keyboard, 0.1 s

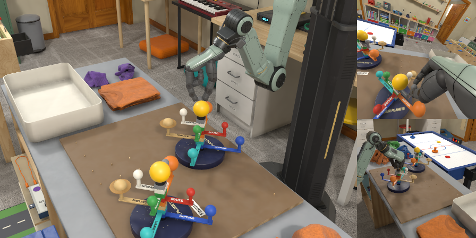R 68 576 1063, 0 96 -27, -100 -1 -5, 5, tips 19 39 148, 21 72 150, 8 54 76, -13 51 67. Base. Camera 1543, 0 53 85, 100 0 0

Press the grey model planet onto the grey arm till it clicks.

> d3 f1 s1 x5
